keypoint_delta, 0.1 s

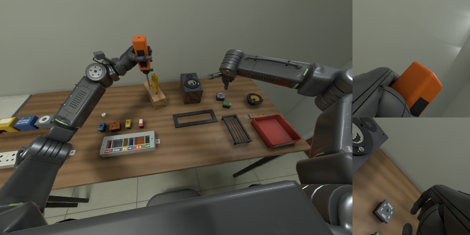R 255 388 493, 30 95 -4, 18 -1 98, 10, tips 14 24 90, 15 55 92, 6 37 63, -8 34 55, -18 33 50. L -95 206 457, 100 -6 -5, -3 21 -98, 26, tips 20 -3 104, 17 -44 99, 4 -38 92, -9 -37 91, -24 -43 90. Base. Camera 524, 0 80 60, 100 0 0

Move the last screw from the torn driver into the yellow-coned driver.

R443497526494502492498502501t500500500i500500500m500500500r500500500l500500499 L500500500500497515499503485t493493501i500515492m502510490r502511490l507509495 B500500500
